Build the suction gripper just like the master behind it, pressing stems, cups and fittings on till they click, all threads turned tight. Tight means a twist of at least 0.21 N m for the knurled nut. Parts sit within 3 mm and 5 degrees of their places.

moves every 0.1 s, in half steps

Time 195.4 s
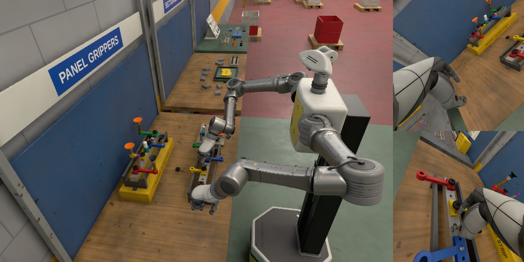C536 R501760521499600500435499424019t514525634i516573634m507547579r489543571e552691621 L495705400500600500593500462026t514479634i516420636m507453580r489456571e602638367

R521498464501460498500e472454472
R501500462501460498500i500503501e466444459
R487500467501462498500i499506502
R470500485501462498500i499506501
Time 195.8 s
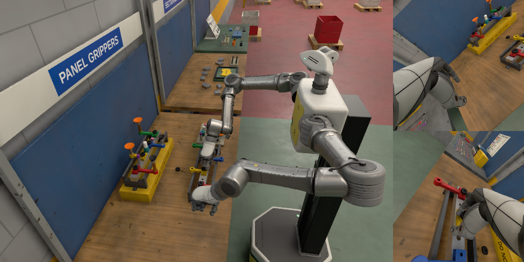C536 R502760514500600500458500409019t514525634i517572635m507547579r489543571e546681614 L495705399500600500593500462026t514479634i516420636m507453580r489456571e602638367

R456498500500462500500i499505501
R451494518499464502500i499505501
R454496531499466502500
R471496539500464500500
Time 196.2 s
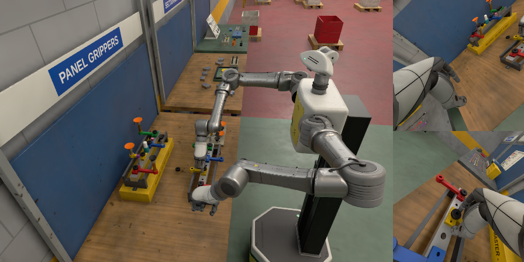C536 R493760515499600500484500401023t514525634i516582636m507547579r489543571e541671605 L495705399500600500593500462026t514479634i516420636m507453580r489456571e602638367

R488498541500462500500i500495499
R509496533500462500500i500494499
R527498520500462500500i500493499e503522499
R539498504501462498500
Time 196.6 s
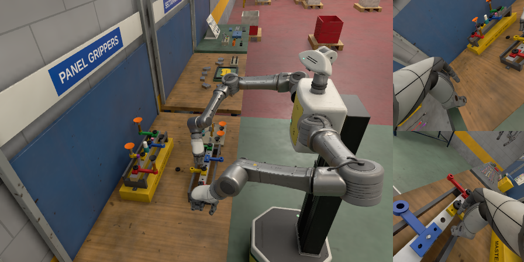C536 R492760522499600499510499401020t514524634i516574635m507547579r489543571e543678607 L495705400500600500593500462026t514479634i516420636m507453580r489456571e602638367

R540500486503462499500i501499500
R529500473502462501500i500504501
R516502465502462501500i500506501
R494500462502464501500i499508501
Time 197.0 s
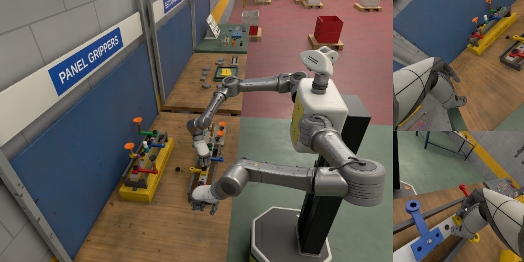C536 R498760518499600499537499407018t514525634i517572635m507547579r489543571e541681602 L495705399500600500593500462026t514479634i516420636m507453580r489456571e602638367

R473500463502466501500i499507501
R458498476500476500500
R452500495
R460500516e494500458
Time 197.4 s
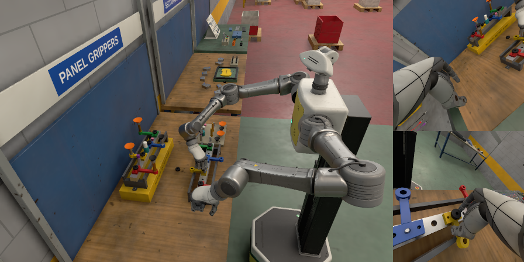C536 R490760513501600499552499415024t514525634i516582636m507547579r489543571e538685586 L495705399500600500593500462026t514479634i516420636m507453580r489456571e602638367

R474498533i500495499
R498496540i500494499
R523498541i501493499
R543500529i501493499
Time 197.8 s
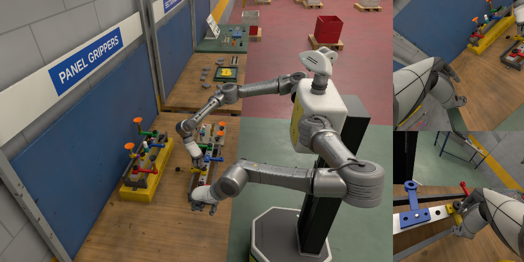C536 R487760520500600499551499414020t514524634i516575635m507547579r489543571e539684590 L495705399500600500593500462026t514479634i516420636m507453580r489456571e602638367

R555500509i501499500
R550500485i500503501
R537500468i500506502e498498492
R510500459i499507501e492498465
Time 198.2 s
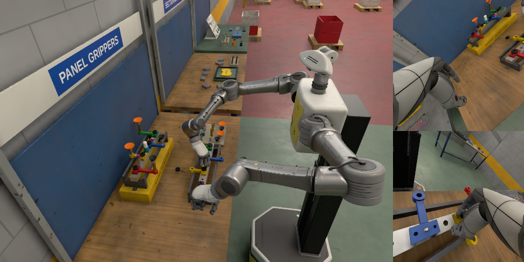C536 R496760519500600499552500414018t514525634i517571635m507547579r489543571e540683596 L495705400500600500593500462026t514479634i516420636m507453580r489456571e602638367

R485500459i499507501
R462500474i498507501
R452500495
R460500516i499497500
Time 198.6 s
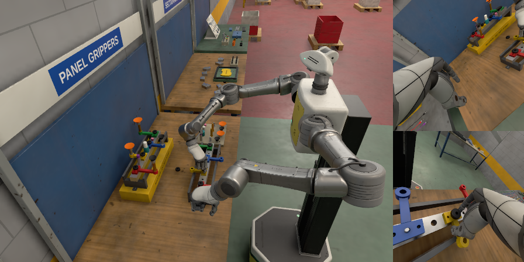C536 R490761513500600500552499415024t514525634i516583636m507547579r489543571e538685586 L495705399500600500593500462026t514479634i516420636m507453580r489456571e602638367

R477498533i500495499
R500498539i500494499
R523498541i501493499
R541498526e506490545
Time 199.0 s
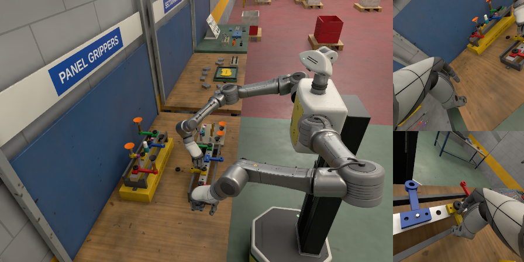C536 R488760520500600499551500414020t514524634i516575635m507547579r489543571e539685590 L495705399500600500593500462026t514479634i516420636m507453580r489456571e602638367

R553498508
R549498487
R537500468i500506501
R510500459i500507501
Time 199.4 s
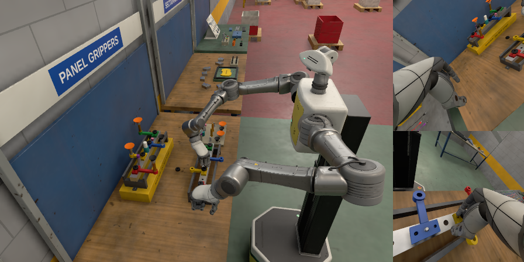C536 R496761519500600500552500414018t514524634i517571635m507547579r489543571e540683596 L495705400500600500593500462026t514479634i516420636m507453580r489456571e602638367

R485500459i499508501
R478498471i498507501
R486498488
Ri499498500
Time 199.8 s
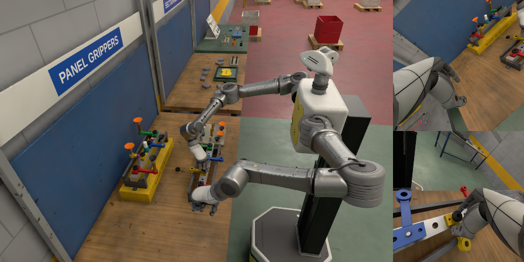C536 R493761512500600500552500415023t514525634i516581636m507547579r489543571e539684589 L495705399500600500593500462026t514479634i516420636m507453580r489456571e602638367

Ri499497500
hold
Ri500495499
R502496504502500501500i501494499
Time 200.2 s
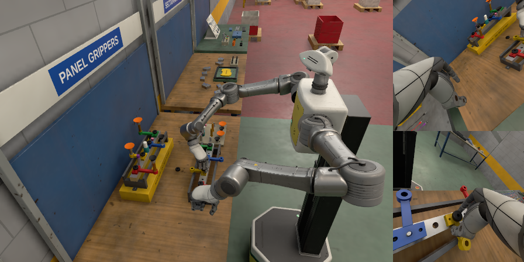C536 R494761513500600499552500414023t514524634i515581636m507547579r489543571e539684589 L495705400500600500593500462026t514479634i516420636m507453580r489456571e602638367

R488496505i501494499
R469496510i501494499
R465498521i501492499
R474498533i501489499e499498486
